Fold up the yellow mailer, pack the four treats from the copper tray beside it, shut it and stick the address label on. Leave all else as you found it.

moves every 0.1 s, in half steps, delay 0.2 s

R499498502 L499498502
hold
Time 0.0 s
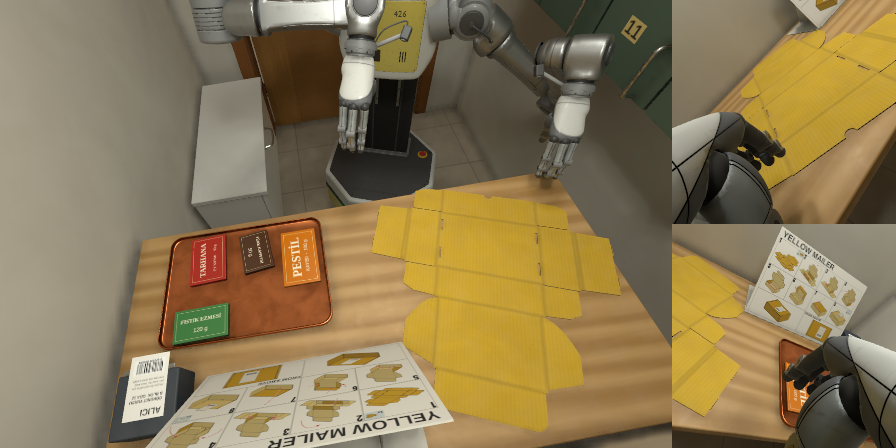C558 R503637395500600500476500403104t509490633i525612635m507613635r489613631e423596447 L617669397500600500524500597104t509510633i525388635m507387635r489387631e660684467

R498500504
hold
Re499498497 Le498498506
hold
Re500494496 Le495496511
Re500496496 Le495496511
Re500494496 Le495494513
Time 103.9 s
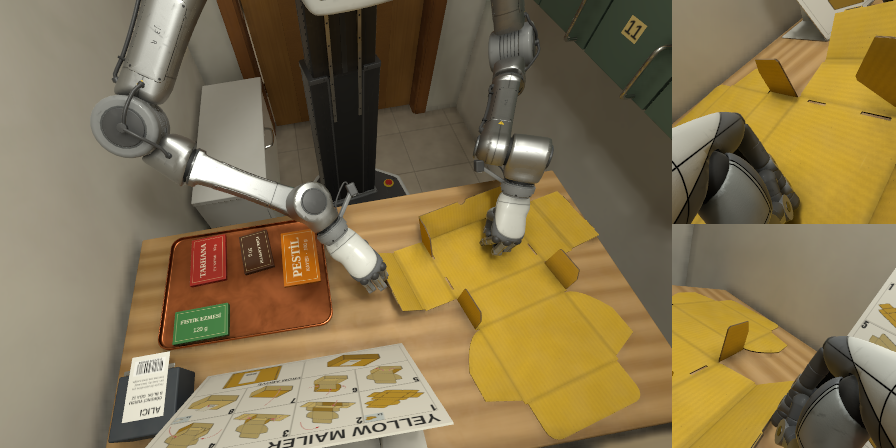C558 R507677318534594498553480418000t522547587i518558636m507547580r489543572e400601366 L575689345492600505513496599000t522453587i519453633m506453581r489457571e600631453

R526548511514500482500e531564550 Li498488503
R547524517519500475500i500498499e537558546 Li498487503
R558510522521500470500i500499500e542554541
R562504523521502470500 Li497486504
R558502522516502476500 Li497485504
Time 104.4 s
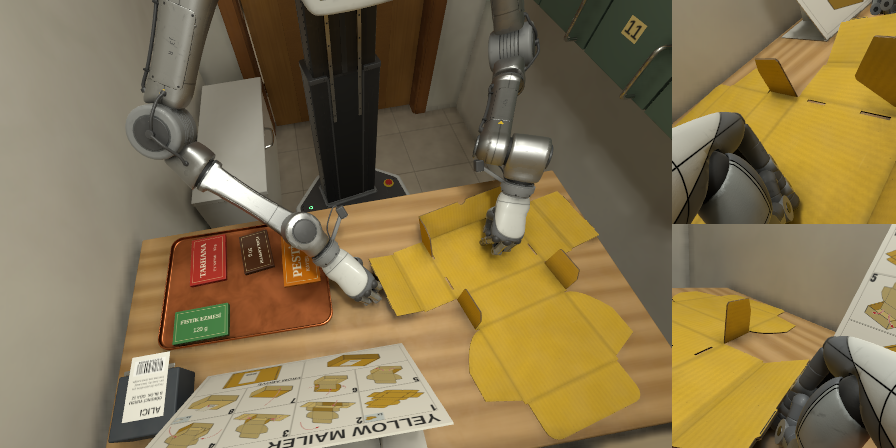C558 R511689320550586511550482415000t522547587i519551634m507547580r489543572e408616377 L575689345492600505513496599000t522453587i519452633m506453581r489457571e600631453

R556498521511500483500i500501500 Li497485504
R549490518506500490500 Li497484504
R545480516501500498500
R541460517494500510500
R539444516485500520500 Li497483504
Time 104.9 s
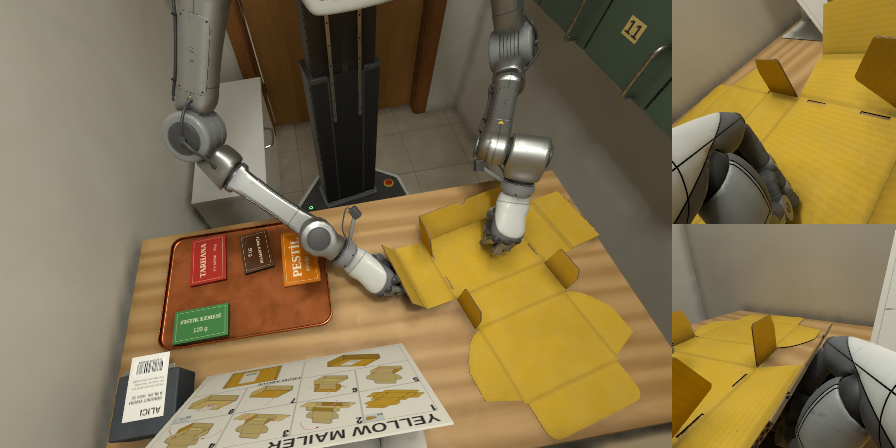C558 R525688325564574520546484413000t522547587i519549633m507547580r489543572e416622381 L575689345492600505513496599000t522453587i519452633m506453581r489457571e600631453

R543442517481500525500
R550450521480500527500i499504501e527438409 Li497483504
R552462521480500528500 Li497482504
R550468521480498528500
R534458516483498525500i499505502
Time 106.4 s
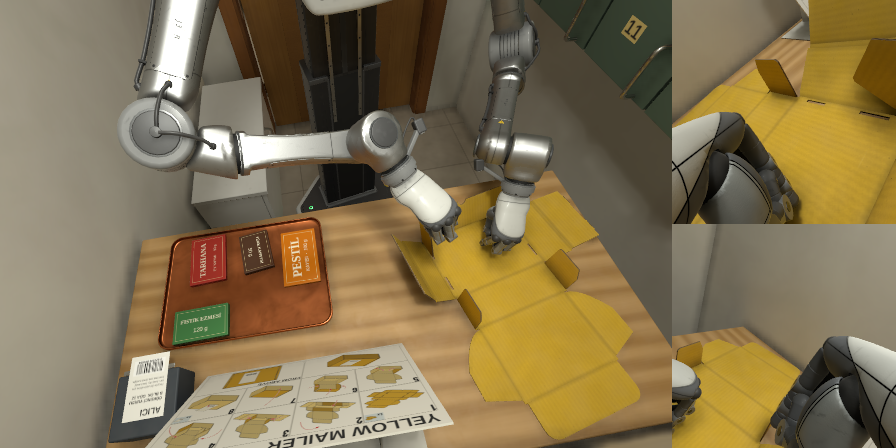C558 R540647332532595497553479418000t522547587i518554635m507547580r489543572e423591344 L575688345492600505513496599000t522452587i519450634m506453581r489457571e600631453

hold
R499500497i500502501 Li496479505
R499502497
hold
hold
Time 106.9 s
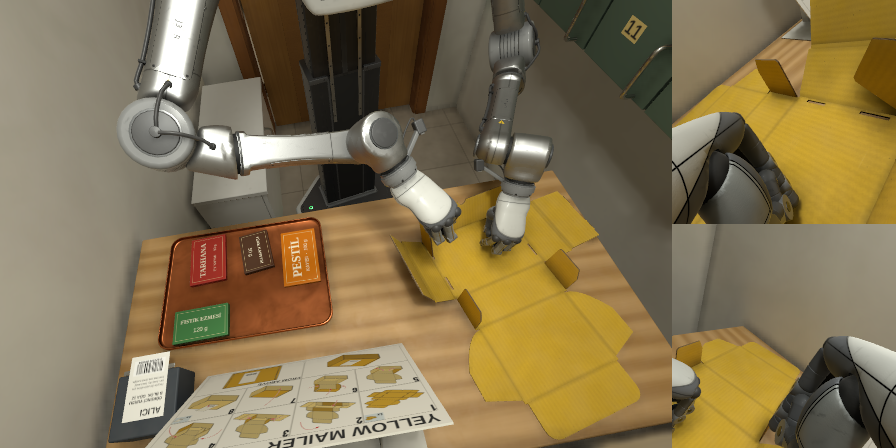C558 R540647331532595497553479418000t522547587i519550634m507547580r489543572e423590344 L575688345492600505513496599000t522452587i519450634m506453581r489457571e600631453

hold
L501502507i497480505
L507478505i497481504
R498498499 L533454498497496503500i497482503
R493494501 L564440498490494509500i501505499
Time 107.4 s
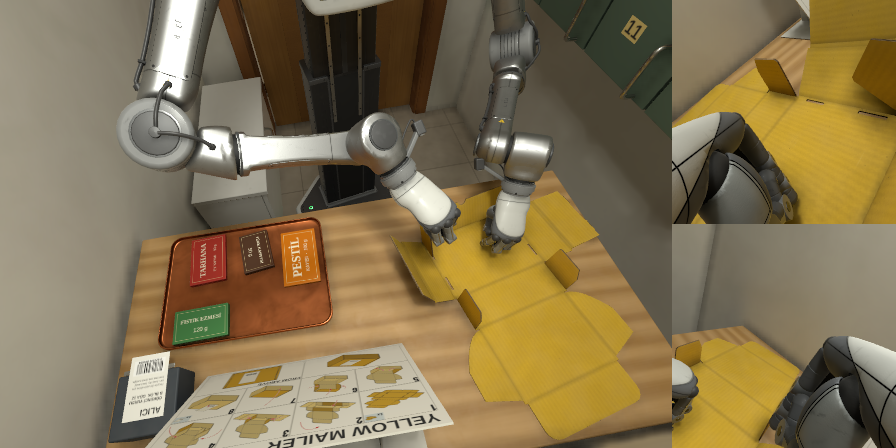C558 R540647331532595497553479418000t522547587i519551634m507547580r489543572e423591344 L576687346492599506513495599000t522452587i517435638m506453581r489457571e601631453

R491494505 L589452504481490514500i502512498
R491494505 L598476508476488521500i502514497
R493496501499498502500 L600492504473486524500i501509498
R492496499 L597500495473484524500i501505499
R492498499 L590514475476484522500i501503499
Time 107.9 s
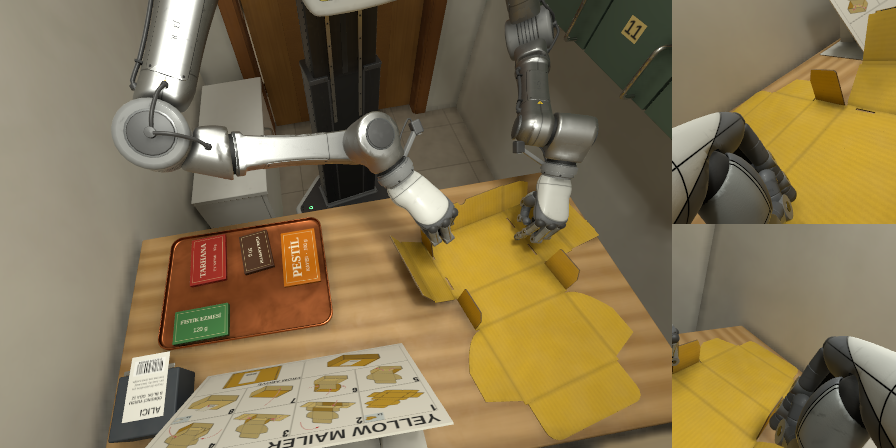C558 R538646331532595497553479418000t522547587i519551634m507547580r489543572e421589344 L597677345478597489504512599000t522452587i518446635m506453581r489457571e612625463

R492498499 L581528455480484522500
R492498499 L561544441483486519500
R492496499 L538556440488488514500i500501500
R493496501 L509540456493492506500
R495498502 L487516479i499500500
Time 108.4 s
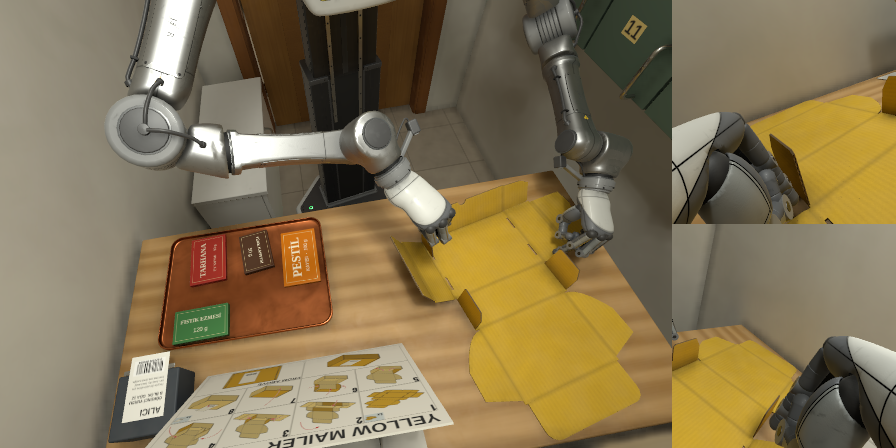C558 R536646330531595497554480418000t522547587i519551634m507547580r489543572e420588344 L615686332463588470488528595000t522452587i519448634m506453581r489457571e619620453

L476502495
L475500498i500499500
L474500500
L470500499
L464500498
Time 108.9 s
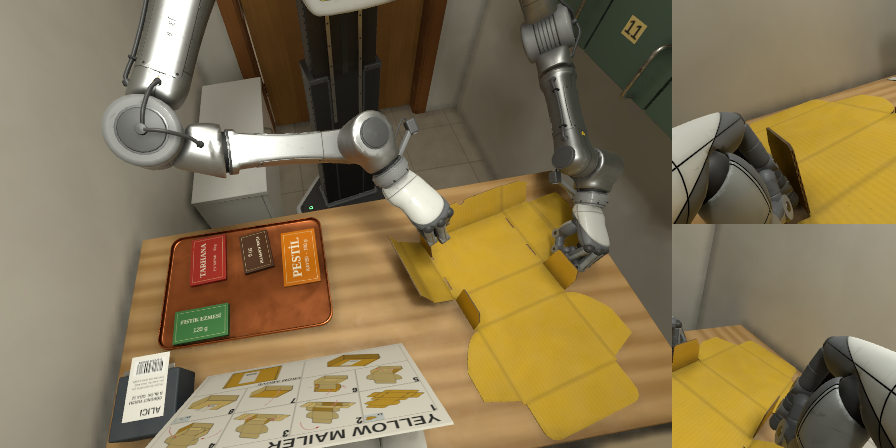C558 R536645330531595497554480418000t522547587i519551634m507547580r489543572e419588345 L611688329463588469486528595000t522453587i519450634m506453581r489457571e614623451

L460498498
L457498500i499497501
L460498498
L462498497i499497501
L466498499i499496501
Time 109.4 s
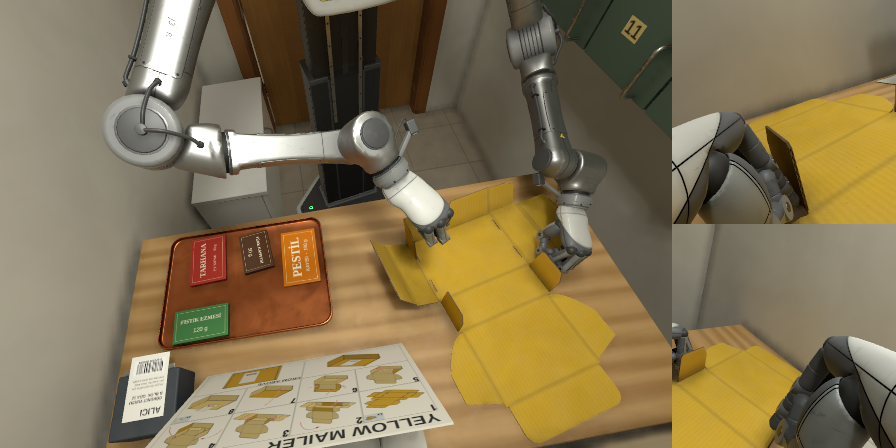C558 R536645330531595497554480418000t522547587i519551634m507547580r489543572e419588345 L601688328464588469486528595000t522453587i519450634m506453581r489457571e607627452

L476500501
L485498500
L504490502
L516484502i499496501
L516486502i500497501
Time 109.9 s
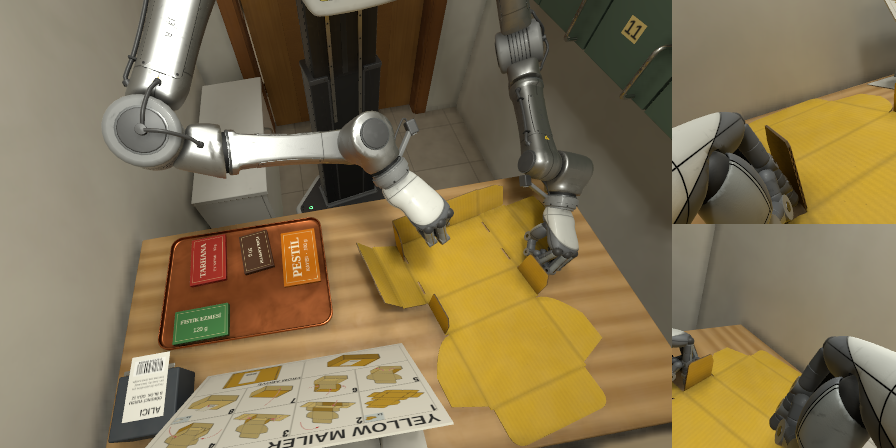C558 R536646330531595497554480418000t522547587i519551634m507547580r489543572e419588344 L596688328464588469486528595000t522453587i519449634m506453581r489457571e603630452

L506494502i500498501
hold
Li499500500
Li500501500
hold
R498498504
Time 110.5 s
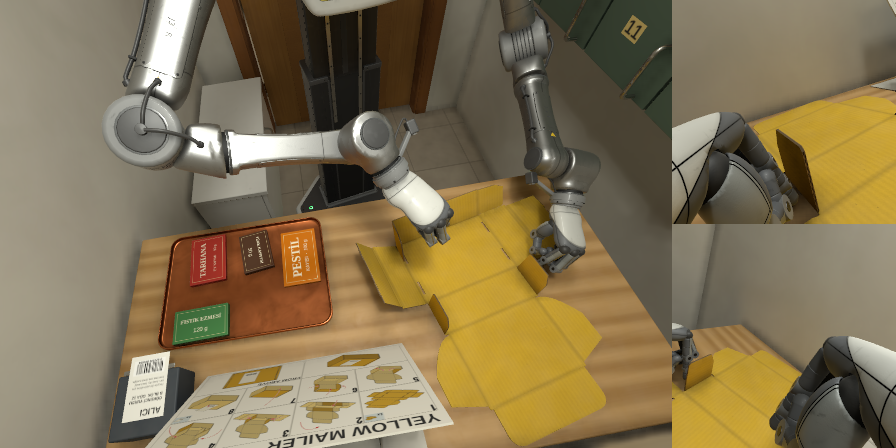C558 R536646330531595497554480418000t522547587i519551634m507547580r489543572e419588345 L598686328464588469486528595000t522452587i519448635m506453581r489457571e605629453

R498496504
R498496504 L499498502
hold
hold
R504504506502494505500 L504462521499496491500
R511508511505486513500 L509428542501492483500
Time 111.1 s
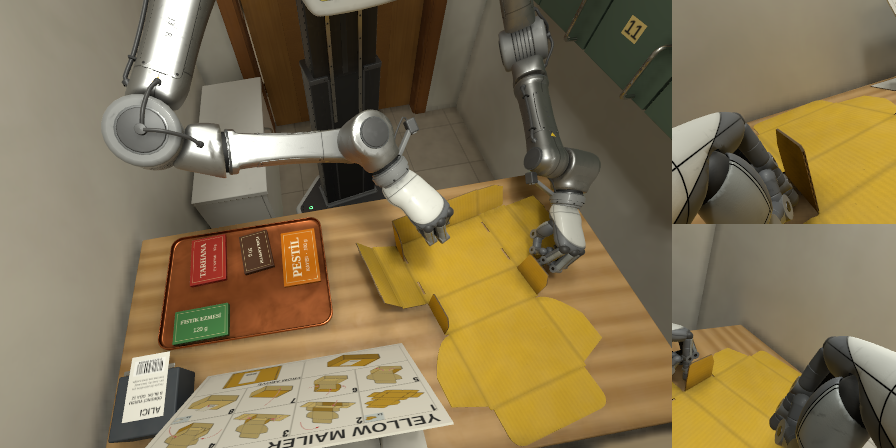C558 R536645330531595497554480418000t522547587i519551634m507547580r489543572e419588345 L598687328464588469486528595000t522452587i519448634m506453581r489457571e605629453

R514506514506484518500e535460467 L500422563500488478500
R511506515505484519500e539458468 L490436576502488479500
R510508513503484519500e540462471 L478454586501490481500
R513512512503484519500 L470468589502490484500
R516522513506484518500 L464476593502490486500
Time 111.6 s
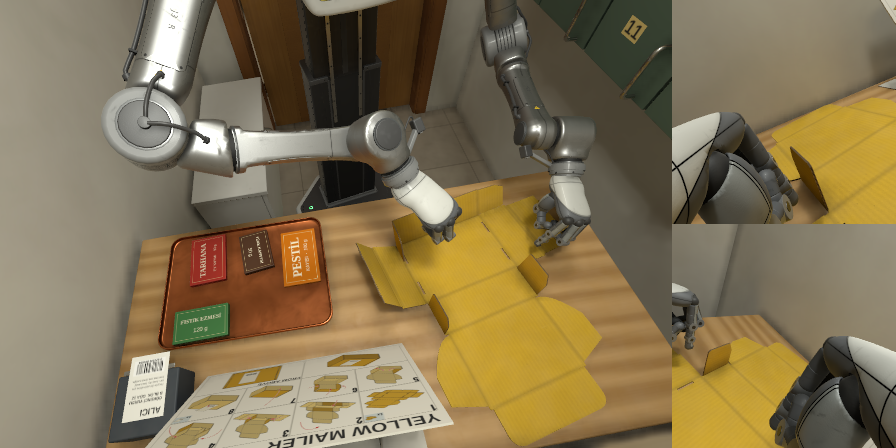C558 R538648333519598504565490425000t522547587i519551634m507547580r489543572e427580338 L599671342480592467483530594000t522452587i519448634m506453581r489457571e593634472

R520532515506484518500 L464478593502492486500
R522546515505488515500 L463484595502490486500
R523556514503492510500 L460490596502488486500
R521562513500496504500e537534511 L459500595502488486500e413482585
R517566511499498502500 L459510594500486485500e424474585
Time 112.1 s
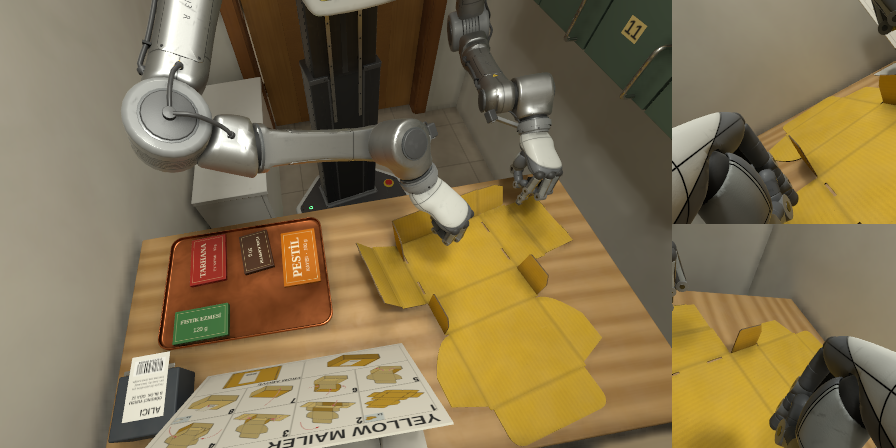C558 R543657337504599510575504433000t522547587i519551634m507547580r489543572e439579335 L591666366495594467478531592000t522452587i519448634m506453581r489457571e572635494

R518566509 L465534581497484486500e432470576
R518566508 L472558564496484488500e434476555
R518566508 L484580533497488492500e449490518
R518566509 L495588507495492496500e454504485
R510564506 L500560496e470506479
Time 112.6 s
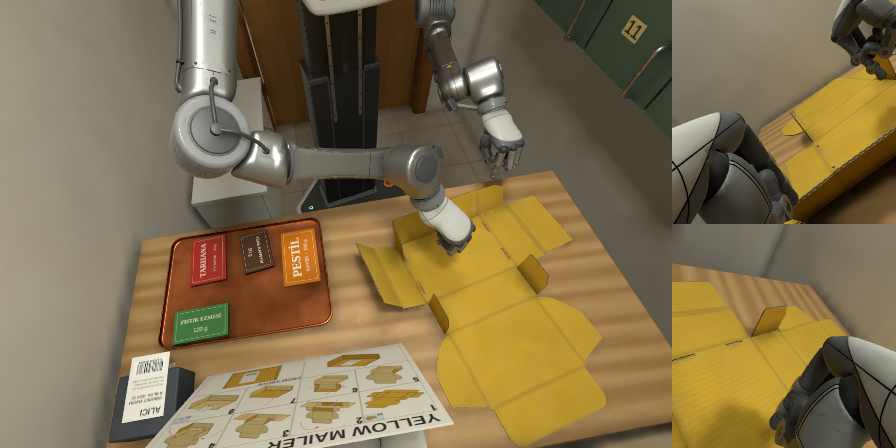C558 R548674339502599510576505435000t522547587i519551634m507547580r489543572e447591340 L584674386511593466470535588000t522452587i519448634m506453581r489457571e554629510

R503560503 L498522499498498499500e487504490
R499552502 Le499502497
R498542504
R496532505i499503501
hold
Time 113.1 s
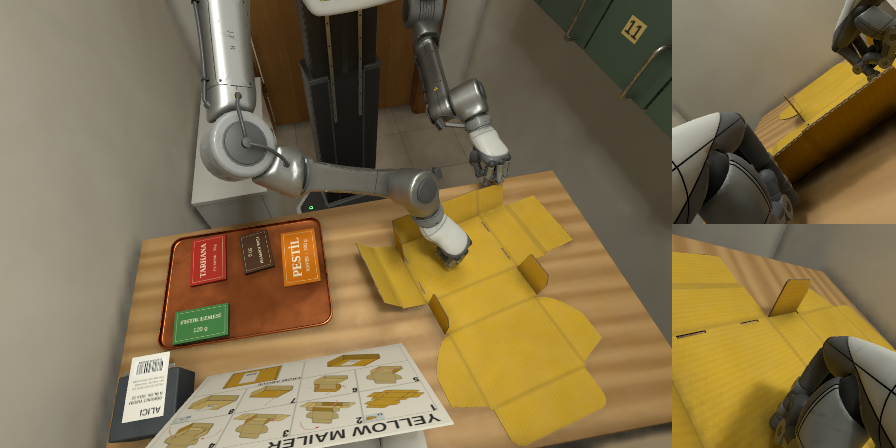C558 R551689339502600509576504435000t522547587i520548633m507547580r489543572e450599346 L584684386514593465467538587000t522452587i519448634m506453581r489457571e550630508

hold
Ri499507503 L501500498
R489528511501500503500i498508503
R489528511i498509503
Ri498513504 L511488489498502499500
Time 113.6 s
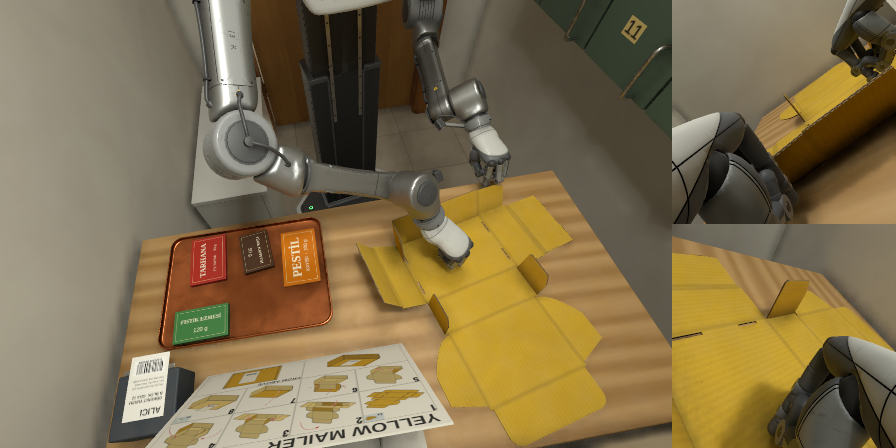C558 R551689339503599510576504435000t522547587i520544632m507547580r489543572e450599346 L584684386514593465467538587000t522452587i519448634m506453581r489457571e550630508

Ri497514504 L530472469494506500500
Ri497514504 L537462448497510501500
Ri497515505 L529458434506512502500
Ri497516505 L510460428514514503500
L487464427521514507500
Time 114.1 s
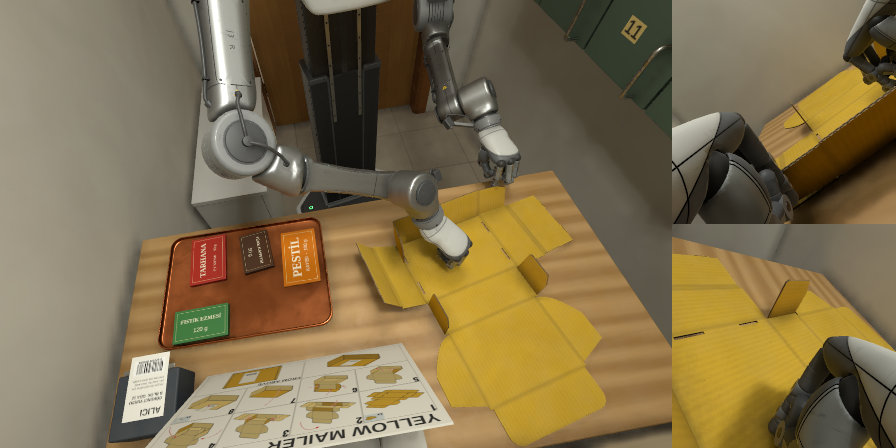C558 R551689339503599510576504435000t522546587i520546632m507547580r489543572e450599346 L589679378512592463472539588000t522452587i519449634m506453581r489457571e568633502

Ri497514504 L465470434526514506500
Ri497516505 L450478443526512504500i499499500
Ri497518505 L441488454526510504500
Ri497517505 L436498465527510507500e517508416
Ri497519505 L435508480529510508500i500500501
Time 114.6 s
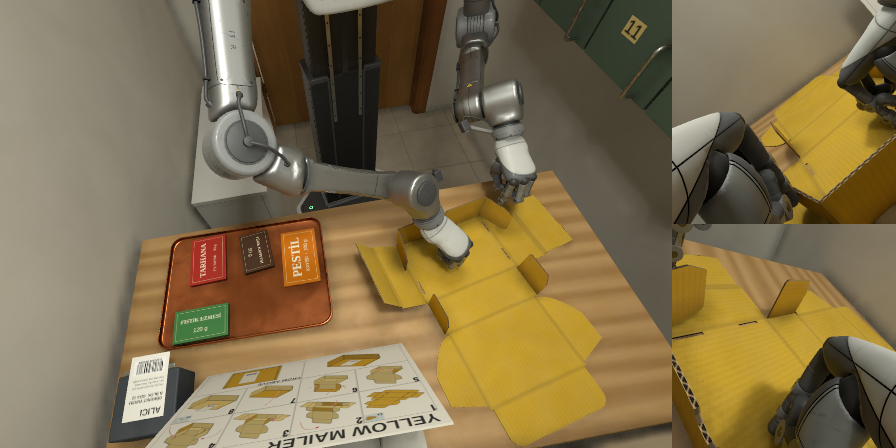C558 R551689339503599510576504435000t522547587i520546632m507547580r489543572e450599346 L582672362505598480481520596000t522452587i519450634m506453581r489457571e586635480

Ri497519505 L438516494530510506500i500499500
Ri496520505 L446520506526510504500i500501500
Ri496523506 L458520513523508503500i500499500
Ri496523506 L472514515516504502500i499497501
Ri496521505 L487508510
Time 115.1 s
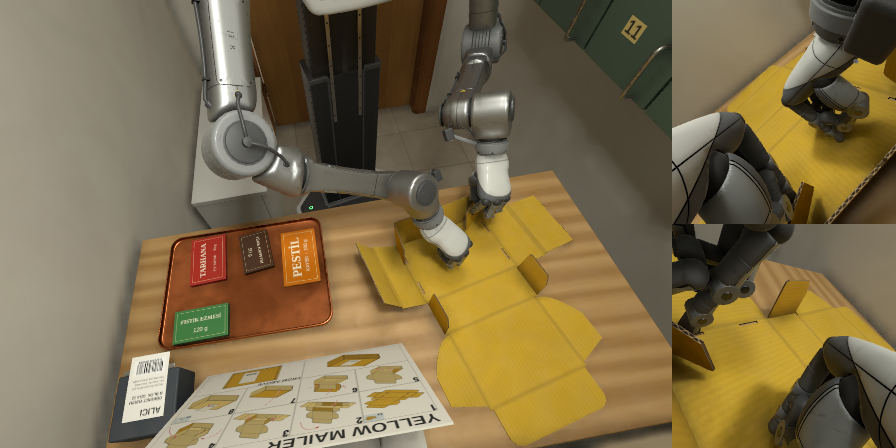C558 R551689339503599510576504435000t522547587i519547633m507547580r489543572e450599346 L566676361500600505489495599000t522452587i519450634m506453581r489457571e586637467

Ri496524506 L501490503496498500500i499497501
Ri496524506 L509468499484492498500
Ri495527506 L507454514476486496500
L497450544469486496500
Ri496526506 L490470572466486494500
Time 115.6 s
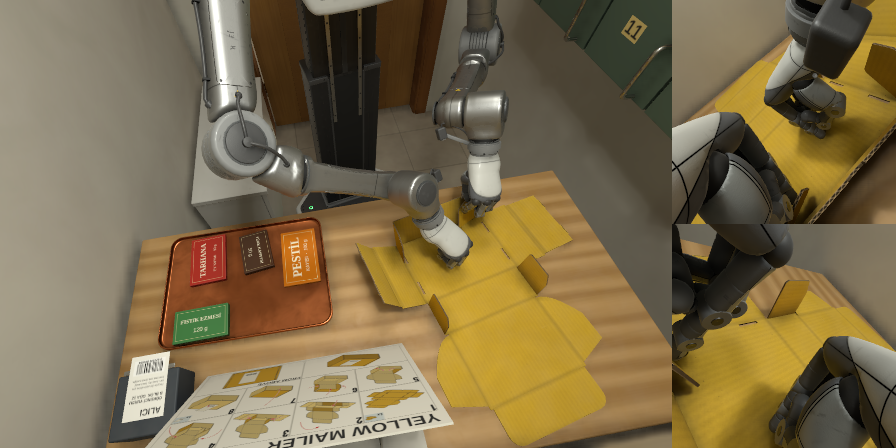C558 R551689339503599510576504435000t522547587i519548632m507547580r489543572e450599346 L565673362500600502486498599000t522452587i518446635m506453581r489457571e583637471

L486504587466484493500i500501500e436480645
Ri496526505 L491536570469484492500i500502500
Ri496527505 L500558532469486492500
L512556492475490492500e446494527
Ri495528505 L523530460483492495500e500508478
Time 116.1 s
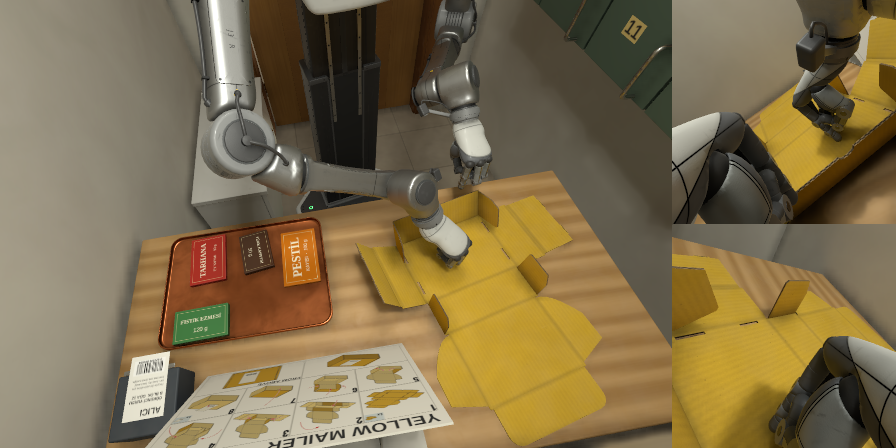C558 R550688339503599510576504435000t522547587i519549633m507547580r489543572e450599346 L563672378507596475474526593000t522452587i518448635m506453581r489457571e567633501

L529504445490496498500
Ri495528505 L525492450
Ri495529505 L517490464
Ri495530505 L511492474i500498501
Ri495531505 L508496482
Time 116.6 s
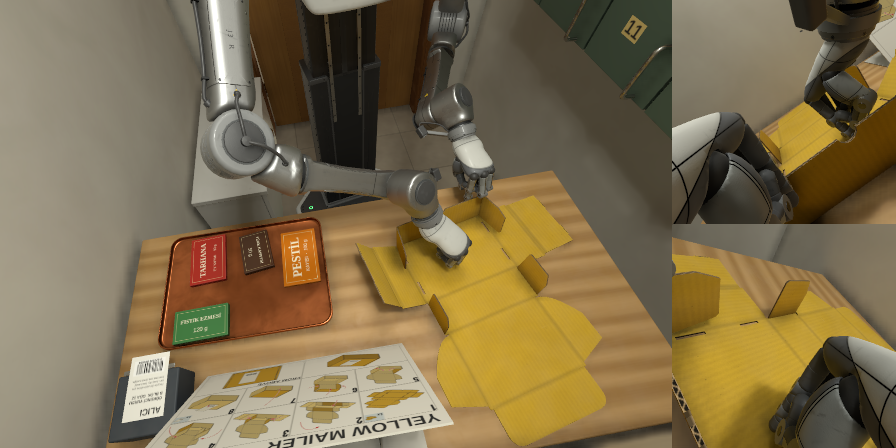C558 R550688339503599510576504435000t522547587i519548633m507547580r489543572e450599346 L568676368512593464471537588000t522452587i519450634m506453581r489457571e569636493

Ri495532505 L505498487i499496501
hold
Ri495532505
Ri495533505 L515500517500504500500e507492520
L534494555500510500500i498490504
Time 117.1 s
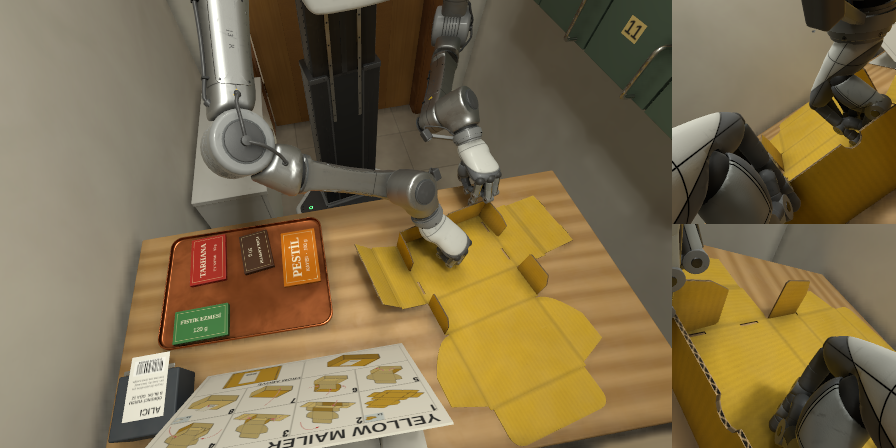C558 R550688340503599510576504435000t522547587i519549634m507547580r489543572e450599346 L569675365512593464471538588000t522452587i520455631m506453581r489457571e570636491

L560494570501518503500
Ri495534505 L583496556501524507500i500499500
L598500534502526512500i500502499
Ri495534504 L602502520504526512500i500502499
L602506510503522510500i500503499
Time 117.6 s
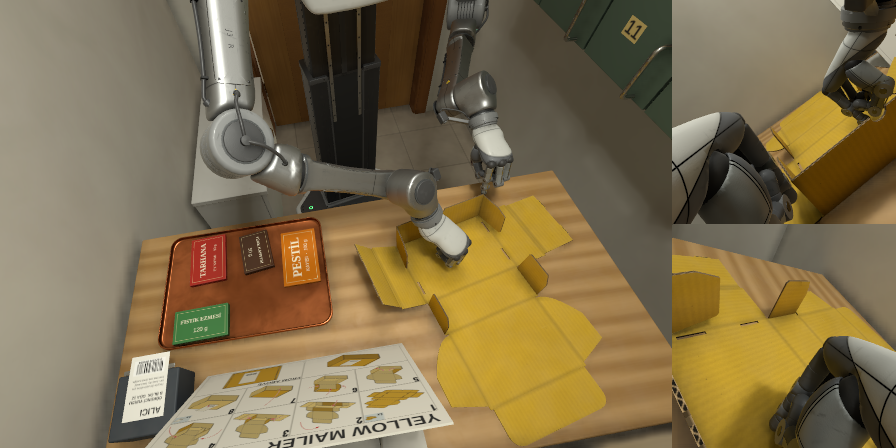C558 R550688340503599510576504435000t522547587i519550634m507547580r489543572e450599346 L582673377504593463482537591000t522452587i518447635m506453581r489457571e593625504

L601506496501518509500
L579506491501512507500
Ri495535505 L542502493
L510502497
hold
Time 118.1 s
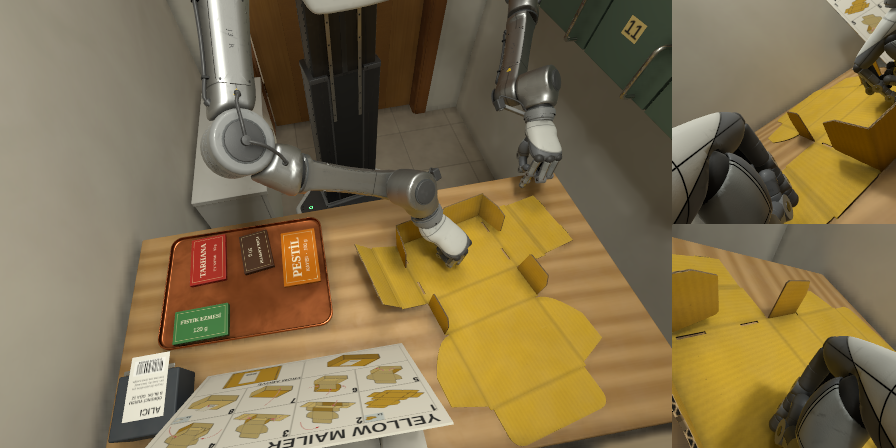C558 R550688339503599510576504435000t522547587i519549634m507547580r489543572e450599346 L605675378491593465495535594000t522452587i519450634m506453581r489457571e618611501

Ri495535505
hold
hold
L503504497
hold
L502502496
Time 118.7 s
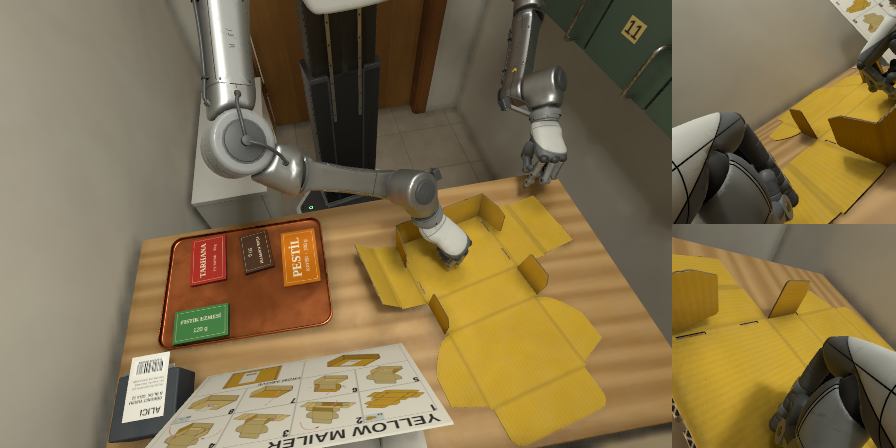C558 R550688339503599510576504435000t522547587i519549634m507547580r489543572e450599346 L605675379491593465495534594000t522452587i519450634m506453581r489457571e618612502

hold
hold
hold
Le492506503
Le473518508
Ri495534505 Le459528511
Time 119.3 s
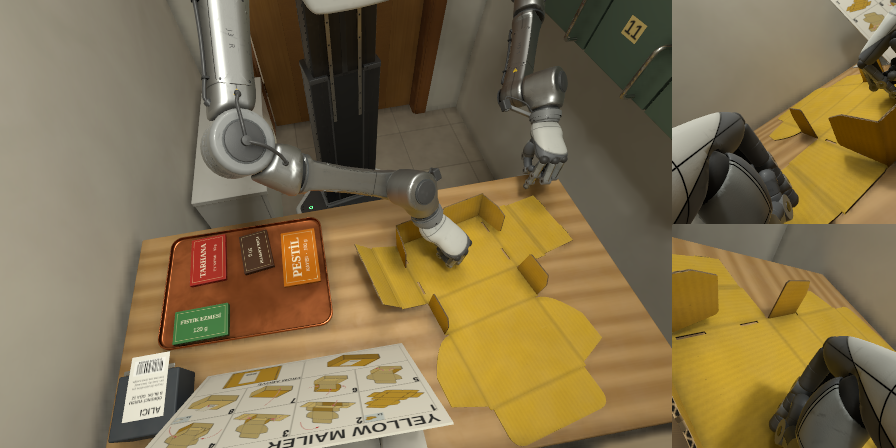C558 R550688339503599510576504435000t522547587i519549634m507547580r489543572e450599346 L606675378491593465495534594000t522452587i519450634m506453581r489457571e618612501

Le449532509
Le442534509
Le437536506
Le430540502
Le422542496
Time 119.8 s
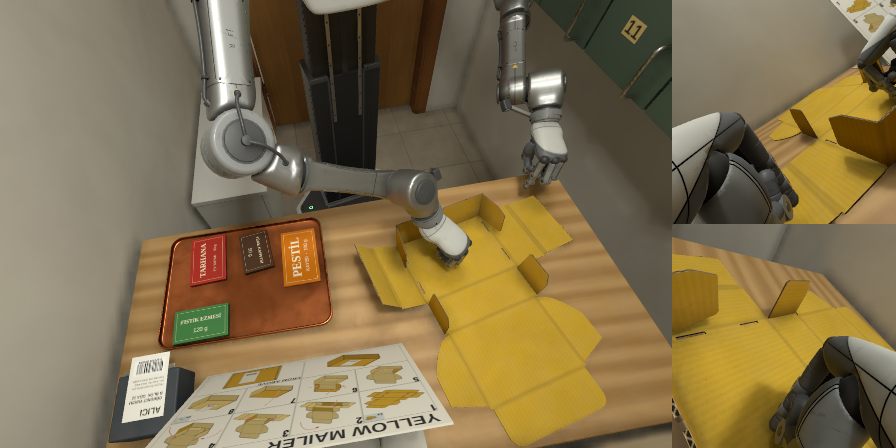C558 R550688339503599510576504435000t522547587i519549634m507547580r489543572e450599346 L606675378491593465495535594000t522452587i519450634m506453581r489457571e605620504

Le414542488
Le404542480
Le397542471
Le417532470
hold
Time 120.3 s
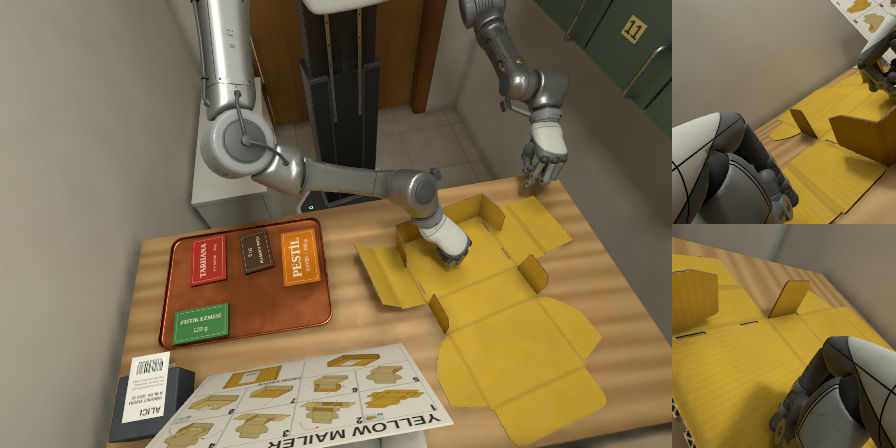C558 R550688339503599510576504435000t522547587i519549634m507547580r489543572e450599346 L605675378491593465495535594000t522452587i519450634m506453581r489457571e582631501

hold
hold
hold
L538508481
L575512466500502500500
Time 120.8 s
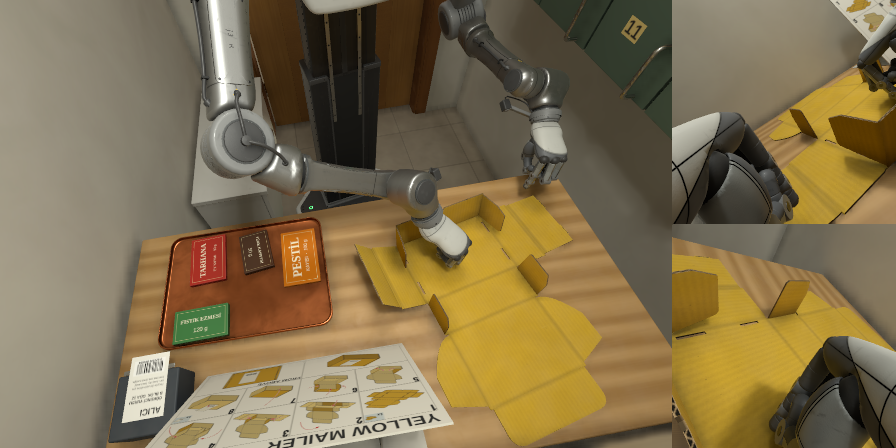C558 R550688339503599510576504435000t522547587i519549634m507547580r489543572e450599346 L605675378491593465495535594000t522452587i519450634m506453581r489457571e577633499

L592516456e584492453
Ri495534504 L585520457
L551542471
L517564490
L501560498
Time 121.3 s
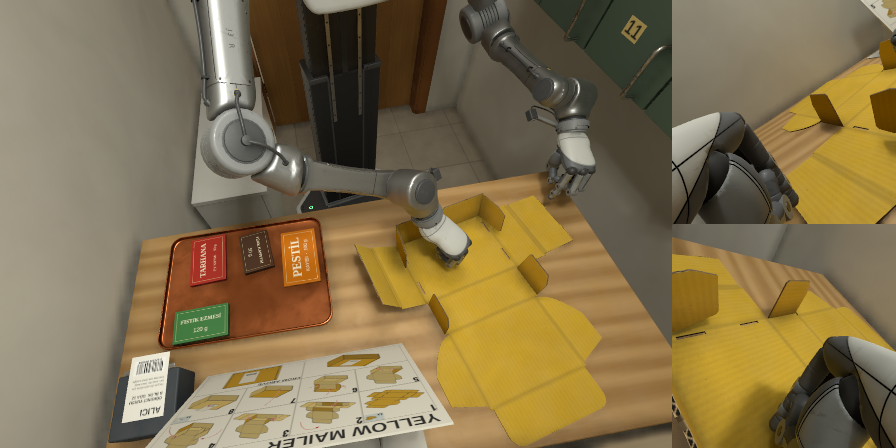C558 R550688339503599510576504435000t522547587i519549634m507547580r489543572e450599346 L623679369490593465496535594000t522452587i519450634m506453581r489457571e594631488

L497540501
L498520499
hold
hold
L494504498
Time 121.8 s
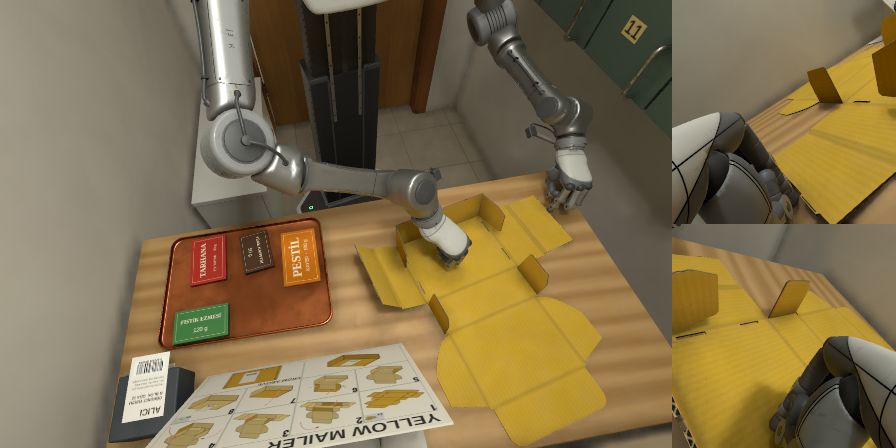C558 R550688340503599510576504435000t522547587i519550634m507547580r489543572e450599346 L624689369491593465496535594000t522452587i519450634m506453581r489457571e595631487

L489502495502500501500
L483502493
L483502493
L485502494
hold
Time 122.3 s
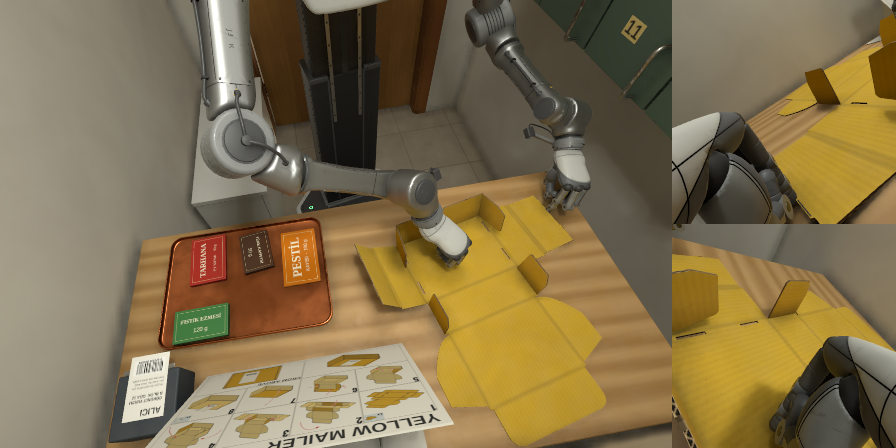C558 R550688339503599510576504435000t522547587i519549634m507547580r489543572e450599346 L622689369491593465495534594000t522452587i519451633m506453581r489457571e593632486

hold
L485498494
L485494494
L484490496
L483486495i500498501
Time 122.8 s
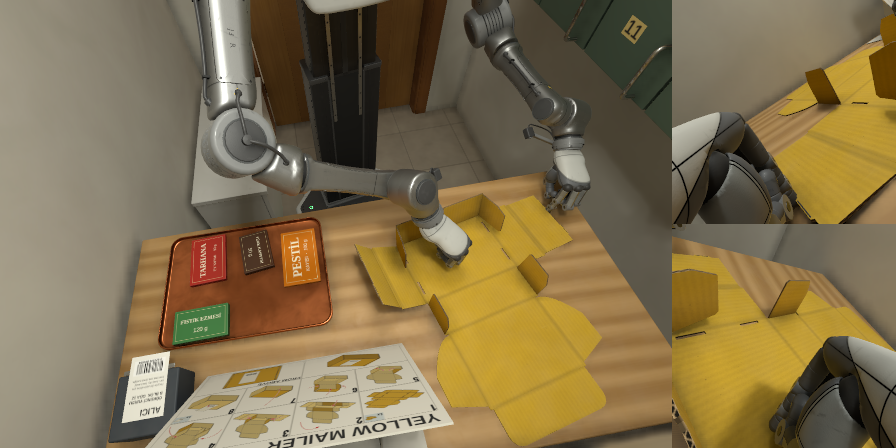C558 R550688339503599510576504435000t522547587i519549634m507547580r489543572e450599346 L622689368491593465495534594000t522452587i519451633m506453581r489457571e592632486

L483480495
L481478494i500499500
L478476491i500499500
L476474490i500500499e482508497
L471472490i500499501e477510497
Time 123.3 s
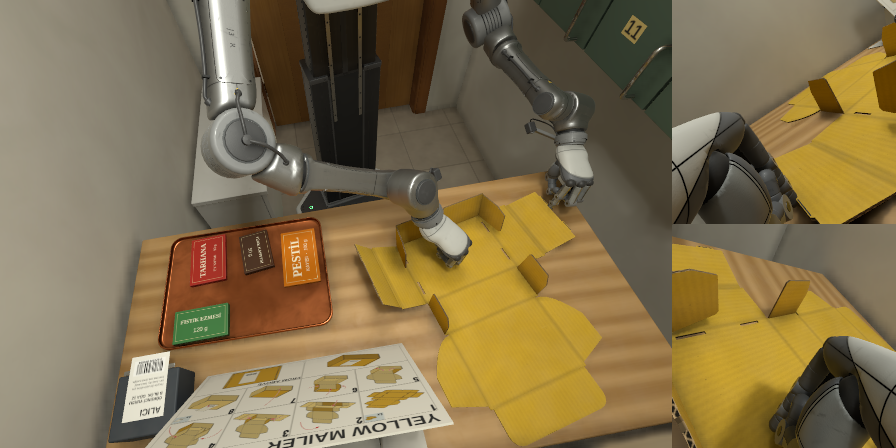C558 R550688339503599510576504435000t522547587i519549634m507547580r489543572e450599346 L621683368491593465495534594000t522452587i519451633m506453581r489457571e591632487

L468472489
L469472487i500500501
L469472487
L469476487
L470484488
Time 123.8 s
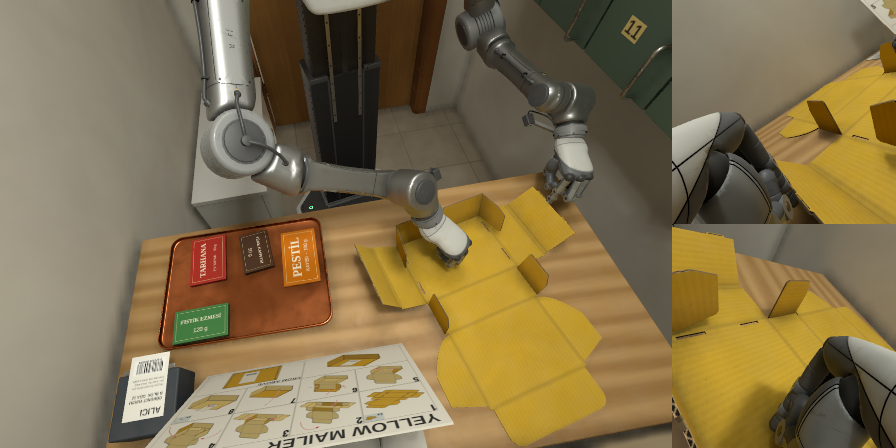C558 R550688339503599510576504435000t522547587i519549634m507547580r489543572e450599346 L615675366491593465495534594000t522452587i519451634m506453581r489457571e586634486

L480492490
L492498494
hold
Li500499500
L503502499502500501500
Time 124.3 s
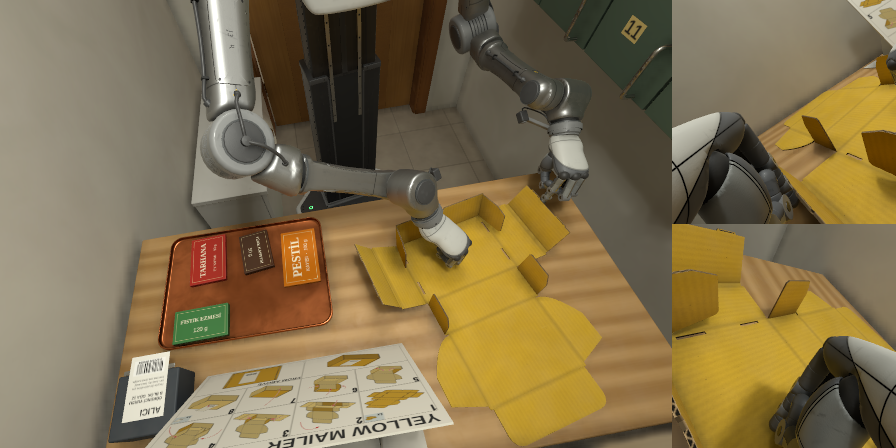C558 R550688339503599510576504435000t522547587i519549634m507547580r489543572e450599346 L610672364491593466495534594000t522452587i519451634m506453581r489457571e583635485

L517502501508496508500
L533504503513494516500
L543506507518492520500
L546512508518492520500
L549534512510494517500
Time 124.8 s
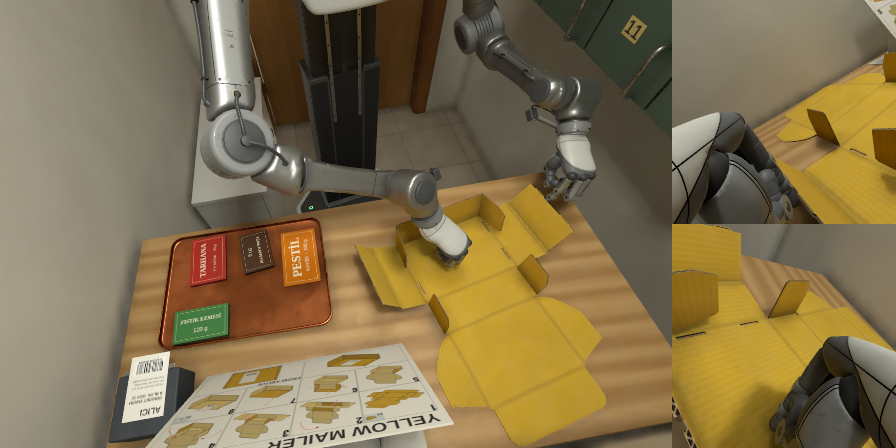C558 R550688339503599510576504435000t522547587i519549634m507547580r489543572e450599346 L615673365483595473489526596000t522452587i519451633m506453581r489457571e588634483

L549558513503498514500e533488494
L529570508500500515500i500499501e520494489
L504568500498500516500i499498501
L476548490497500523500
L456524482498500532500
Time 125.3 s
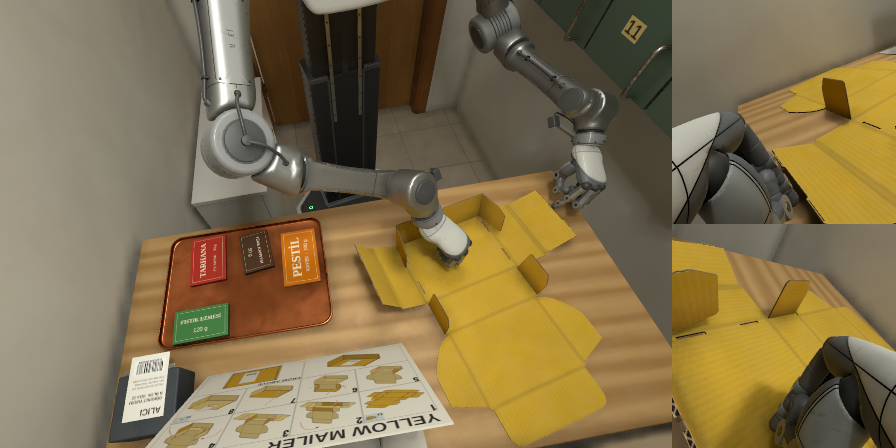C558 R550688339503599510576504435000t522547587i519549634m507547580r489543572e450599346 L623687368469592476484520597000t522452587i519449634m506453581r489457571e596632479

L445510475498500536500
L443506475496500535500
L443502476496500531500i500498501
L448500479499500523500
L454492481i500498501
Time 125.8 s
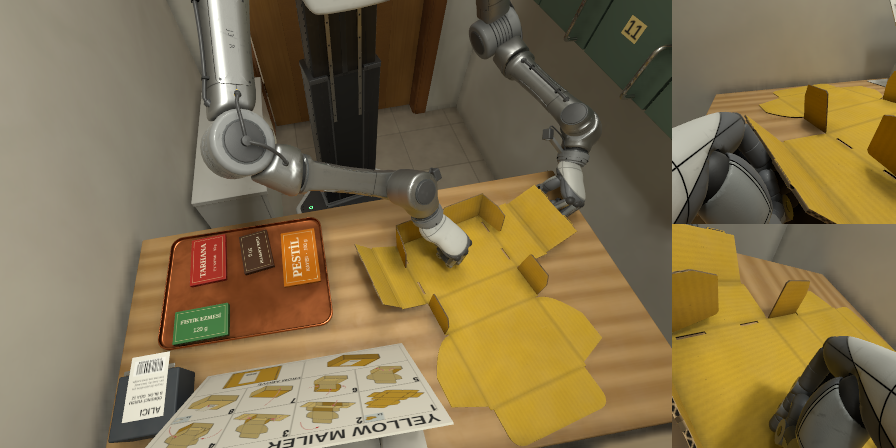C558 R550688339503599510576504435000t522547587i519549634m507547580r489543572e450599346 L608689362444578473478517596000t522452587i519449634m506453581r489457571e594634474

L457480483
L459462485500500489500
L460448486503500477500e461510512
L455446484504500469500i499498501e448514505
L449452481503500467500
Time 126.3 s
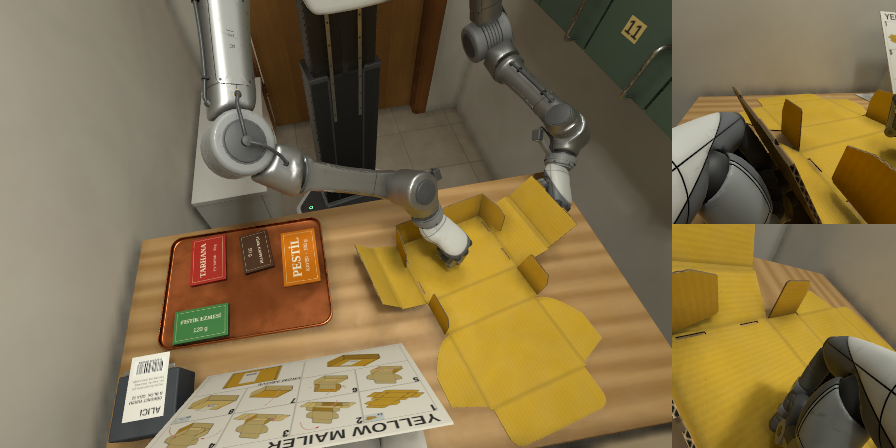C558 R550688339503599510576504435000t522547587i519549634m507547580r489543572e450599346 L598682358445580474478517596000t522452587i519448634m506453581r489457571e587636475

L447464481503500467500e451512497
L452470480503500467500i499500500e469506496
L467458486501500470500i500499500e501500503
L483436493501500477500i500501500e516496502
L498418499501500483500e519496495
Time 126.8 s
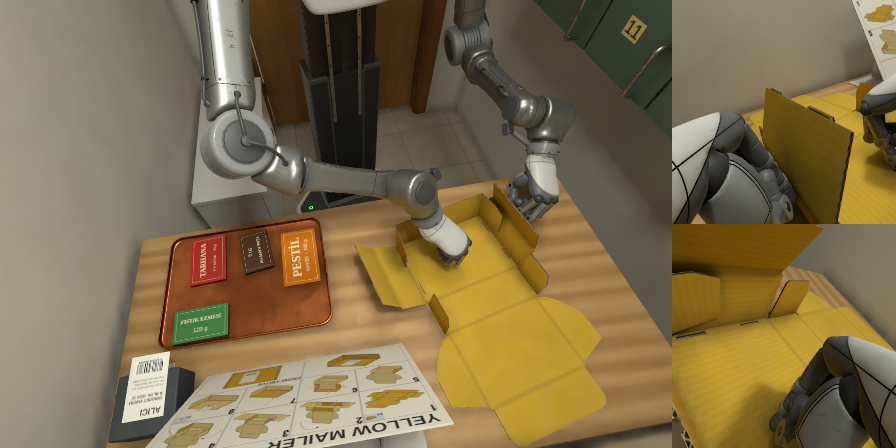C558 R550688339503599510576504435000t522547587i519549634m507547580r489543572e450599346 L587672354470592476483520597000t522452587i518447635m506453581r489457571e578638474

L504408500500502489500e519496486
L506406500
L506414500
L504446500502500501500
L504480500
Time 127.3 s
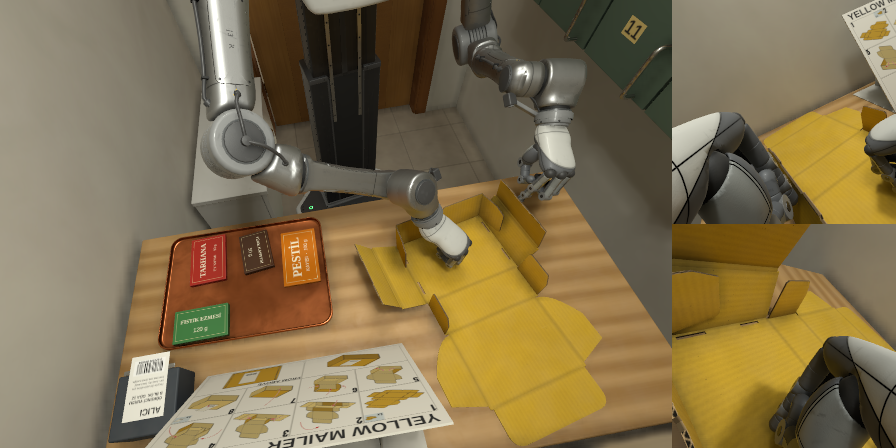C558 R550688339503599510576504435000t522547587i519549634m507547580r489543572e450599346 L587650355478595476486521597000t522452587i519448635m506453581r489457571e583637472

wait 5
L503500499
hold
hold
hold
Re499532523
